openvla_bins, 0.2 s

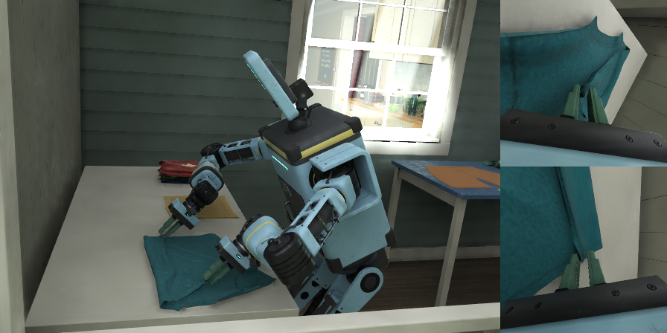R -311 239 1686, -72 69 -5, -62 -68 -40, 15. L -119 332 1387, -72 69 -6, -61 -68 -41, 15. Base. Camera 1514, 8 -96 -26

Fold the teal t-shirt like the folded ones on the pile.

137 125 130 134 132 114 42 137 125 130 133 132 114 41 128 128 128
